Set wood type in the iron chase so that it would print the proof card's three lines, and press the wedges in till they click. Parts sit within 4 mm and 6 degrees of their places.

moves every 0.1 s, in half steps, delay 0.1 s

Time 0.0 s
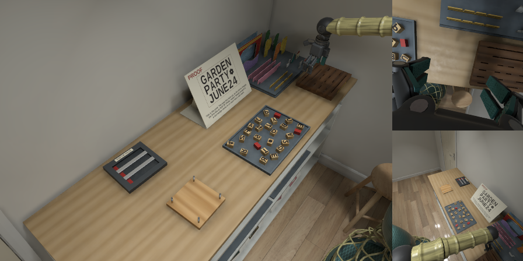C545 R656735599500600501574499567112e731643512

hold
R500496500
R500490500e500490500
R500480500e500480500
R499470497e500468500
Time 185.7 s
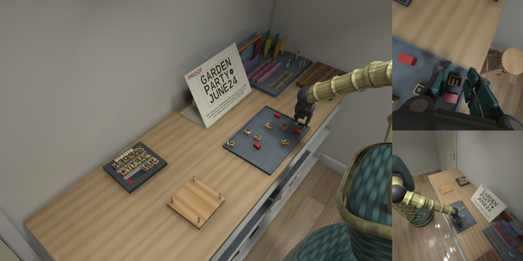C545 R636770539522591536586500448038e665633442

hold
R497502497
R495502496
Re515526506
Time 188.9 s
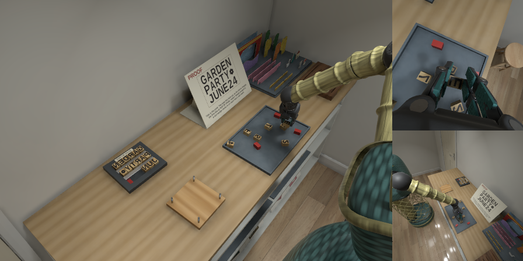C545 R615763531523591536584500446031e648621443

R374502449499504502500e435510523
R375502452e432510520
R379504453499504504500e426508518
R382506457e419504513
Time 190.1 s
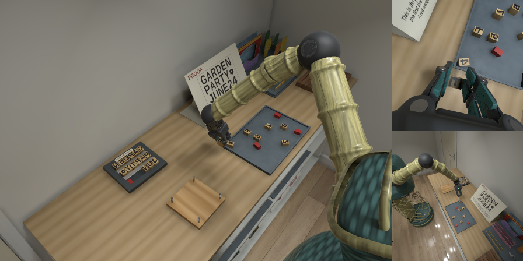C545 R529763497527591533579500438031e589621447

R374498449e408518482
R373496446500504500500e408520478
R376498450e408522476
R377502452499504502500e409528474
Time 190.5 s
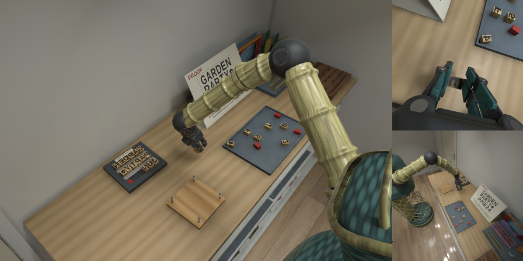C545 R501763486528591532577499436031e568624443

R375500452501504503500e412530471
R376498450502504501500e414534467
R378498449e415536466
R385500454500502500500e419538465
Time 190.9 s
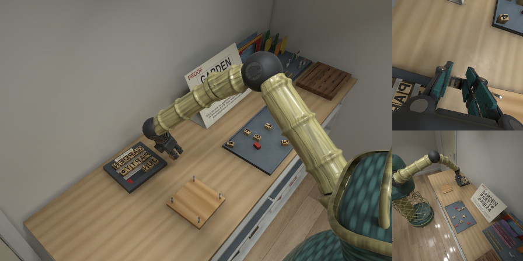C545 R474763476528591532575500434031e548631437

R394504457499504502500e425540466
R407508463e435542469
R420512468502502501500e443540470
R435514474e453538477
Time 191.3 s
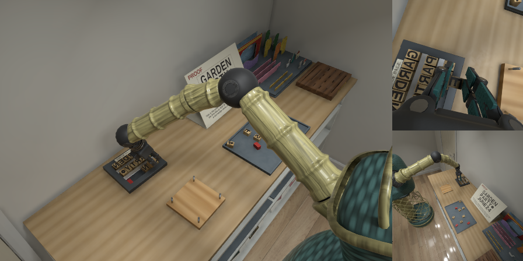C545 R452764467529591531573500432031e531640430

R450514480
R467512487499500502500
R480508492
R489506496
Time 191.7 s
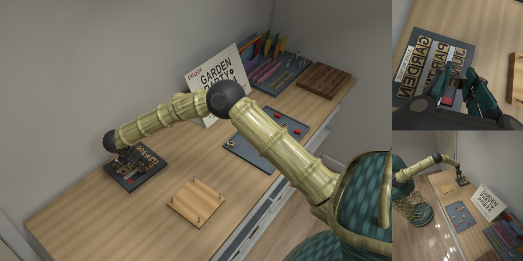C545 R442767464529591531573500432031e523647426

R494502498
hold
hold
hold
hold
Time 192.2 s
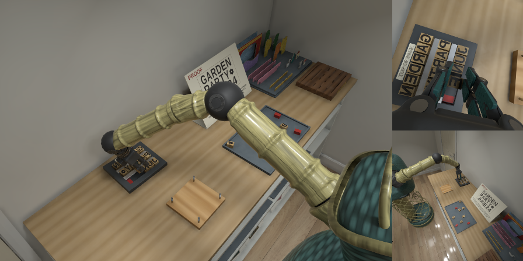C545 R441768463528591531573500432031e522648425

hold
R502498501
hold
R502500501
hold
R500500500
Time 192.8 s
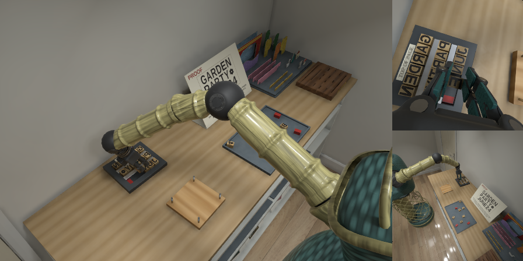C545 R441768463528591531573500432031e522648425

R500500500
R502506501501500498500
R502514501
R500522500503500499500
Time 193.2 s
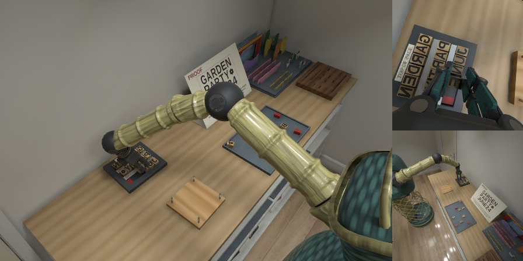C545 R441769464529591531573500432031e522649425

R500524500
R500524500
R500520500
R500514500
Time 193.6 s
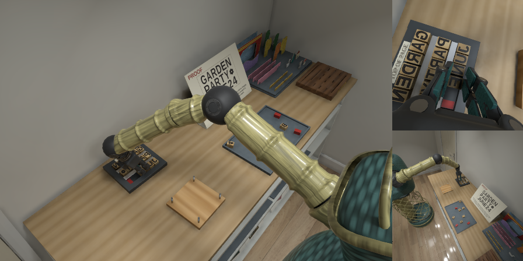C545 R441774464529590532573500432031e520652425

R501510498500500500510
R501504498500500500507
hold
hold
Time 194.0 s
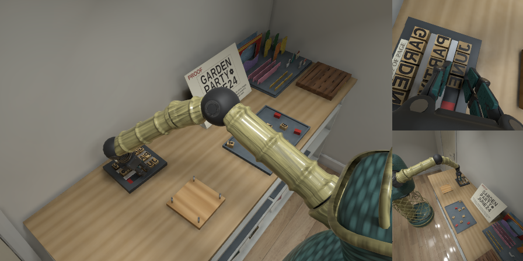C545 R441776464529590532573500432038e519653424

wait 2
R500492500e506500507
R502482501
R513470505
R529460509500496500500
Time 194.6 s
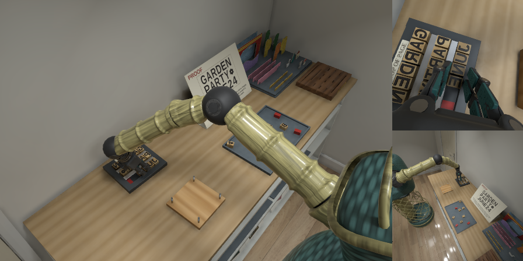C545 R441774464529590532573500432038e520652425

R558462517498492499500
R587470524497488501500e572436536
R612484532497486501500e590438545
R625494538497484501500e594442545
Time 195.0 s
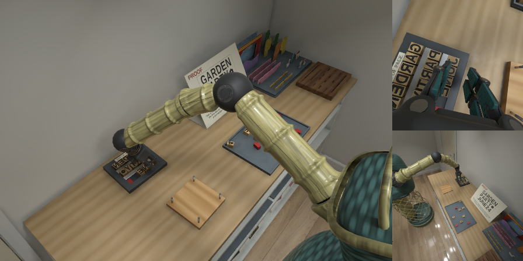C545 R453767467527590533577500436038e530641429

R629498539498484499500e596448541
R628498536498484499500e597454537
R628500536497484501500e599460533
R629500537498484499500e600462530
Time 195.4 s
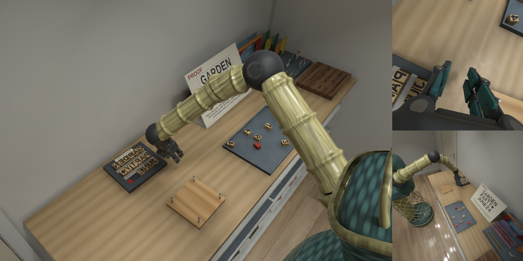C545 R481766475522591535584500446038e551629438

R629498537498482499500e599468527
R628498536498482499500e602470524
R627498538498484499500e604474520
R629500537500484500500e605480517
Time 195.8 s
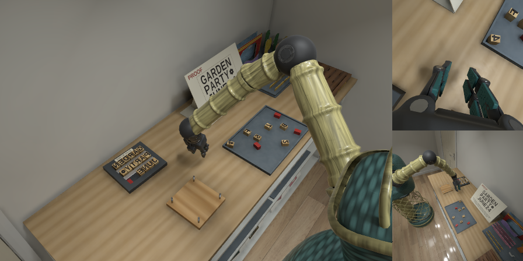C545 R509766483517592536591500458038e574621444

R629500537501484498500e607482513
R628500536501484498500e608486509
R628500536501484498500e611488504
R628500536501484498500e612492500
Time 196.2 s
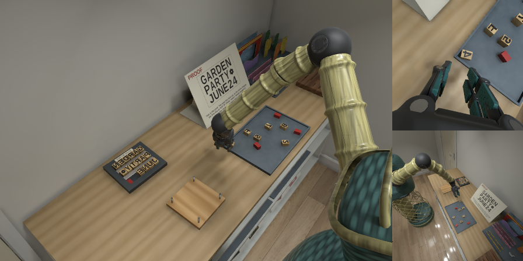C545 R537766491512592538595500470038e598617446

R628498536501482498500e614492496
R628498536501482498500e611494491
R628500536503484499500
R624500535503484499500
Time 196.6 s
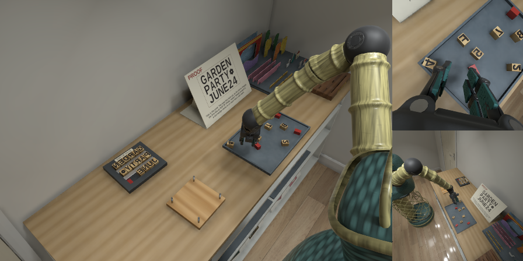C545 R566766499507592539598500483038e623616445

R617500532503486499500
R609500529503486499500
R597506526501488498500
R583510523501490498500
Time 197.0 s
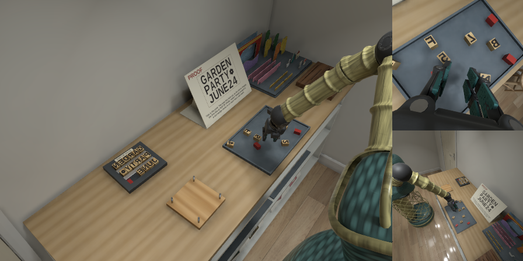C545 R591766506502591541600501494038e643615441

R566512518503492497500
R550512514503494499500
R535508510501496498500
R524506505501498498500
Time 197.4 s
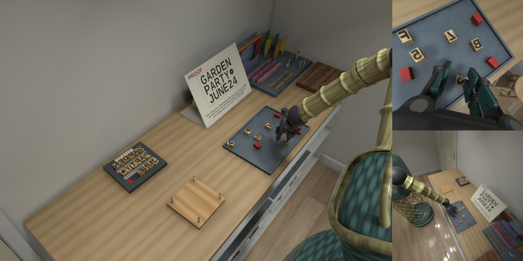C545 R605769510500591542600500501038e652617439

R510504502
R504500500
hold
hold
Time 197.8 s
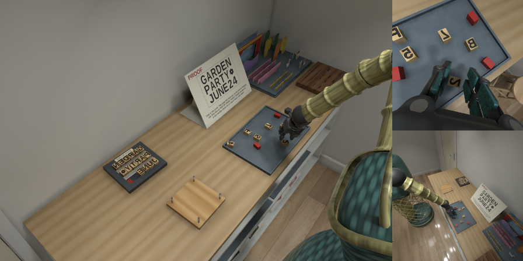C545 R610770511499591542600500502038e653617438

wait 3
R499498497
hold
hold
R500510496500498500500
R499520493500496500500
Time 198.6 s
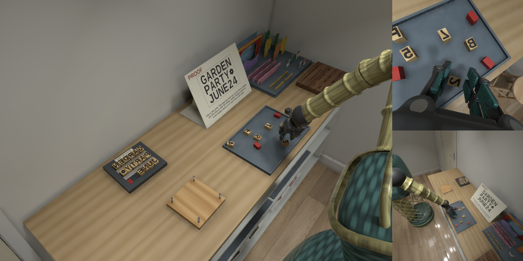C545 R610770511500591542600500502038e653617438

R500524496
R500522500
R498514499
R499506497500500500485
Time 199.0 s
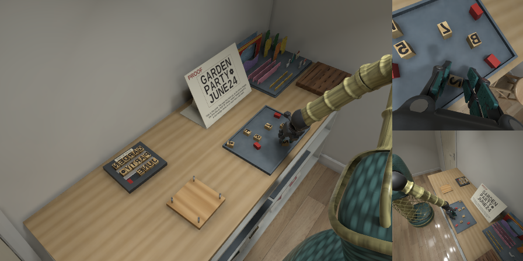C545 R610775511499591542600500504038e656622440

hold
hold
R498500499
hold
hold
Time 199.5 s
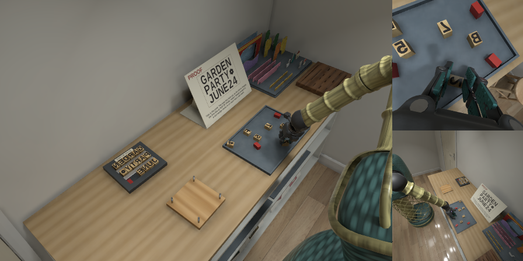C545 R610776510499591542600500504031e657623441

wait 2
R500488500
R500476500
R496460499
R493448495
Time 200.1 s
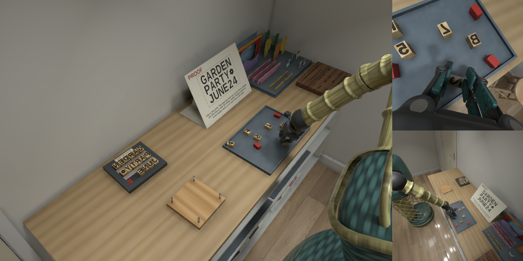C545 R610775511499591542600500504031e656621440

R478450491500502500500
R454460486500506500500
R425478478498510499500
R398492470497512501500
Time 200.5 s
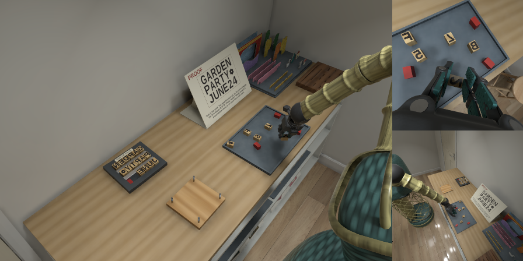C545 R607765509499591542600500503031e649612436

R379498464497514501500
R371498461497516501500
R370498458497518501500
R368498458499518502500
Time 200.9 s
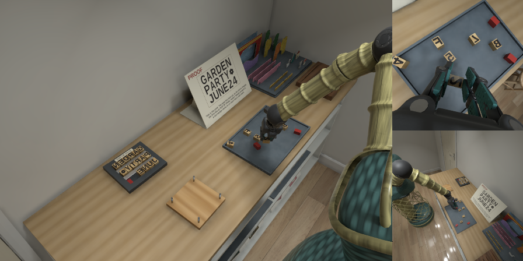C545 R581763502504591540600500491031e635612441

R369498460499516502500
R369498460499516502500e391506508
R369498460499516502500e393508504
R370498458497516501500e390510499
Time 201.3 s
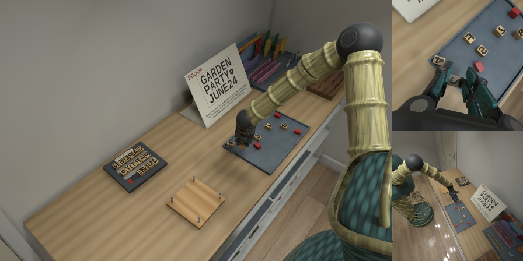C545 R552763494509592539597500477031e610612444

R370498458497516501500e390512494
R370500458499516502500e392516491
R369500460502516501500e393520487
R370498458500516500500e396524484
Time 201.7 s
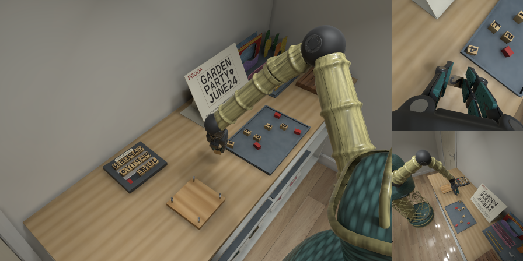C545 R524763485514592537594500465031e586615443

R370498458499516502500e398526480
R370498458499518502500e399528477
R372500459502518501500e400534475
R371500461503516499500e402538471
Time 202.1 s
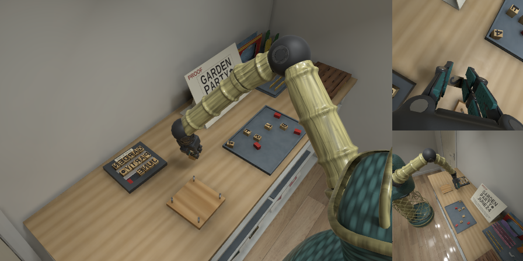C545 R496763477519592535588500453031e563621439

R371498461502516501500e403542467
R374498460502516501500e407546464
R382500461502514501500e412546462
R389504464502514501500e418550463
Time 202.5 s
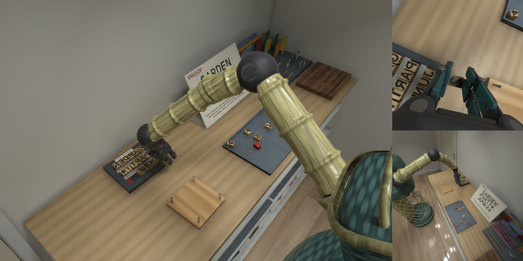C545 R467763468524591533582500442031e542630432

R402508469502512501500e427552466
R417514475503510499500e435554469
R435516480502508501500e448546475
R448516483502506501500e460538477
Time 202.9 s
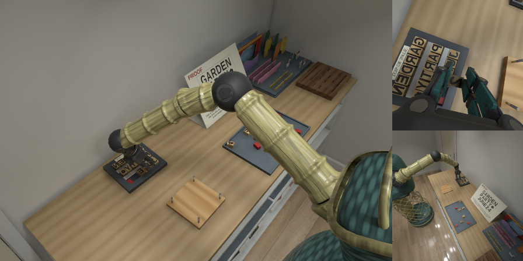C545 R448764462527591532576499435031e525642425

R466512488502504501500e472528484
R479508494e484518491
R489506496500502500500
R494502498
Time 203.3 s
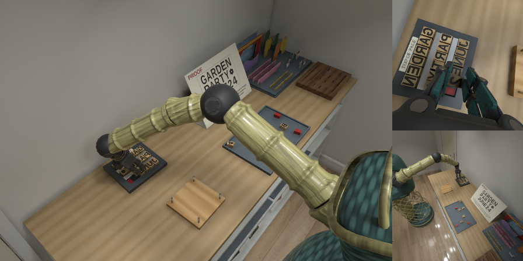C545 R437768459529590531573500432031e518648422

R498500499
hold
hold
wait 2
R502500501
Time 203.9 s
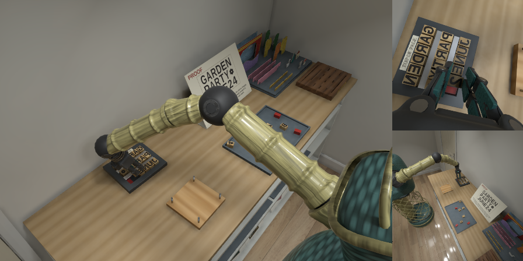C545 R436768459529590531573500432031e518649421

hold
hold
hold
R500506500502498501500
R499512502
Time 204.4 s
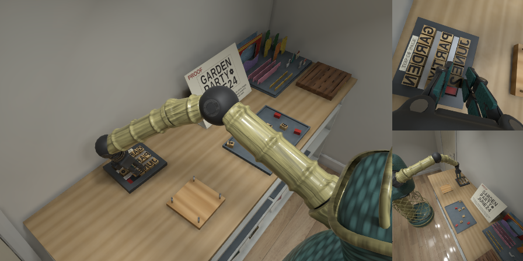C545 R436768459529590531573500432031e518649421

R500520500500498500500
R500524500
R501524498
R500520500
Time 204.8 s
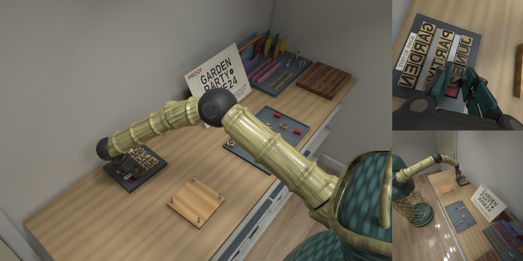C545 R436772459529590532574500433031e517652421

R500512500
R500508500500500500510
R501504498500500500507
hold
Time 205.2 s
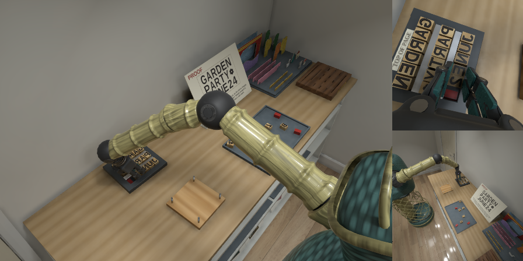C545 R437775459529590532574500433032e516654421

hold
hold
hold
R500492500
R502482501e505492504
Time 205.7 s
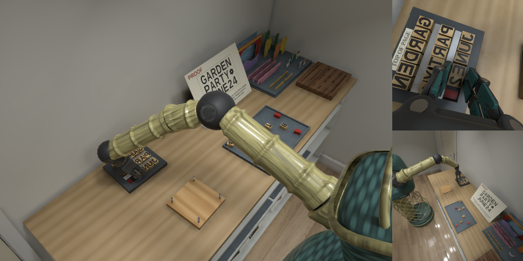C545 R437776459529590532574500433038e516654421

R511468504e518476509
R527460513500496500500e529460514
R556460527500492500500e548446526
R583470540500490500500e563442536
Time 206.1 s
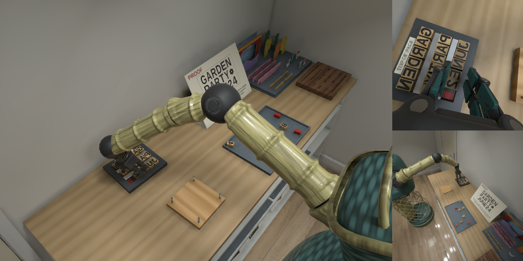C545 R439770460528590532575500434038e519648423

R605482551497488501500e579440545
R618494556497486501500e589444547
R621498558498486499500e590454545
R622500556498486499500e589460542
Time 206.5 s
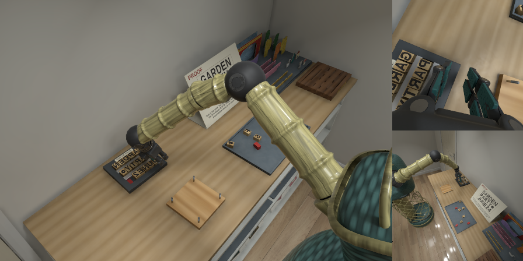C545 R461766471524591534581501441038e536635431

R621498558500486500500e590462539
R623500558501486498500e592468535
R621500558501486498500e592472533
R621498558500486500500e596474530
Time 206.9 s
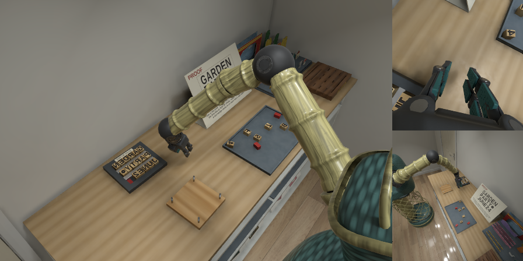C545 R488766483521591536587500450038e556627440

R619498557500486500500e597476526
R618500554501486498500e594484525
R613500552501488498500e589488521
R603502548501488498500e584492517
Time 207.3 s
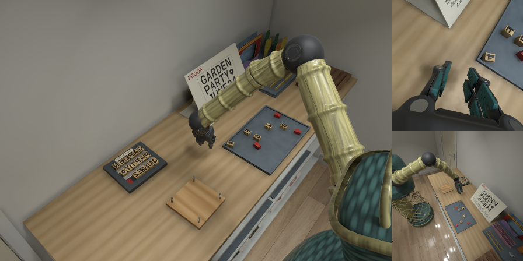C545 R517766496516591539592500461038e577622445

R590508543501490498500e572496514
R578510536501492498500e558500511
R564512528501492498500e546502510
R549512524500494500500
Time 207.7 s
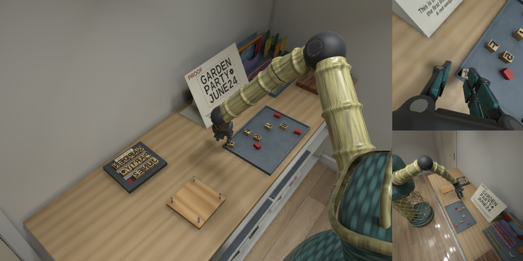C545 R536768505514591540595500468038e593621449

R534510516500496500500
R520508508
R509504504
R506500502503500499500
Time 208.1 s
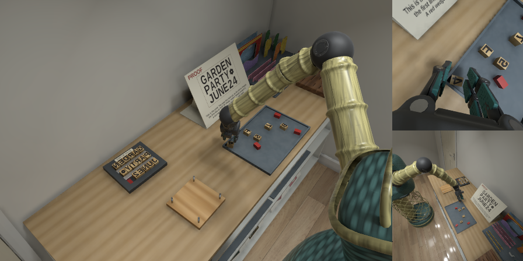C545 R543770508512591540596500471038e599622450

hold
R501498498500500500500
R499500497
hold
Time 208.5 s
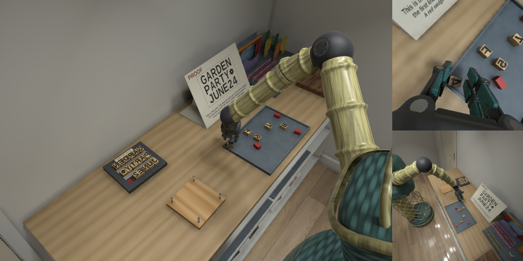C545 R543770509512590541596500471038e599622450

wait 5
R498498499
hold
hold
hold
R501504496
R505508493500498500500
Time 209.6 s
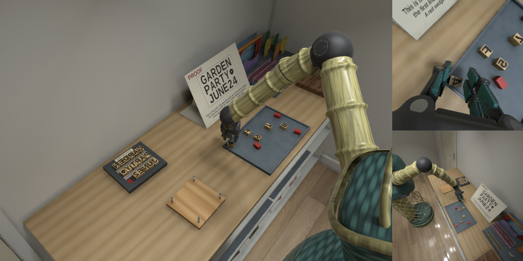C545 R543770509512591541596500471038e599622450

R504512495
R501514498
R499520497e497514507
R499520497
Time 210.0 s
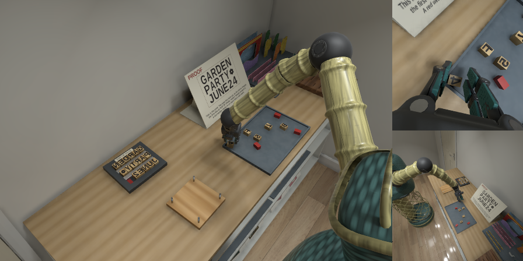C545 R544772508512591541596500472038e598623450

R500514500
R500506500500500500485
R501502498
R501502498
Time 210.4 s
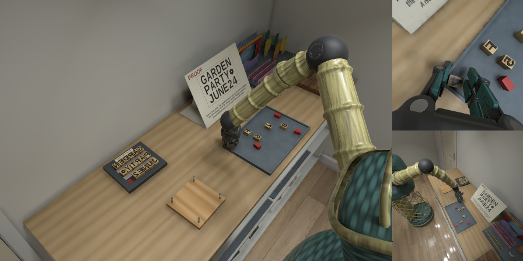C545 R544776508512591540596500472038e597626452

hold
hold
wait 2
R500490500
R500478500
